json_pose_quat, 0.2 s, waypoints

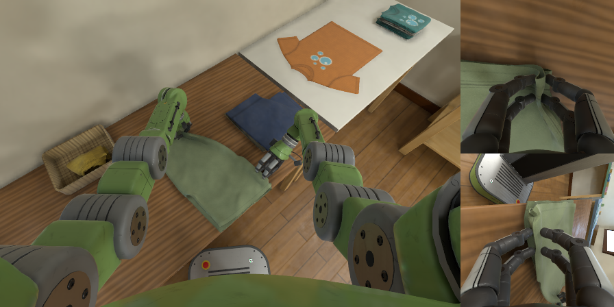R 433 -165 33, -46 61 -64, -36 54 77, 11, tips 18 -15 145, 18 12 145, -18 13 145, -18 -12 145. L 660 165 33, 17 10 -98, 67 -74 4, 10, tips 19 18 146, 18 -7 144, -18 -10 145, -18 11 145. Base. Head -5 62. Camera 100 -7 853, 47 -4 -88, -9 -100 0
{"right": {"position": [0.433, -0.165, 0.033], "rotation": [0.143, 0.272, -0.865, -0.398], "gripper": 0.011, "thumb": [0.018, -0.015, 0.145], "index": [0.018, 0.012, 0.145], "middle": [-0.018, 0.013, 0.145], "ring": [-0.018, -0.012, 0.145]}, "left": {"position": [0.660, 0.165, 0.033], "rotation": [0.016, -0.927, -0.362, -0.097], "gripper": 0.010, "thumb": [0.019, 0.018, 0.146], "index": [0.018, -0.007, 0.144], "middle": [-0.018, -0.010, 0.145], "ring": [-0.018, 0.011, 0.145]}, "base": [0.000, 0.000, 0.000], "head": [-0.088, 1.082]}

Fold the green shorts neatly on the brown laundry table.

{"right": {"position": [0.434, -0.167, 0.035], "gripper": 0.014, "thumb": [0.018, -0.015, 0.146], "index": [0.018, 0.015, 0.146], "middle": [-0.018, 0.015, 0.146], "ring": [-0.018, -0.014, 0.146]}, "left": {"position": [0.661, 0.163, 0.033], "rotation": [0.014, -0.927, -0.362, -0.098], "gripper": 0.011, "index": [0.018, -0.009, 0.145], "middle": [-0.018, -0.011, 0.145], "ring": [-0.018, 0.012, 0.145]}}
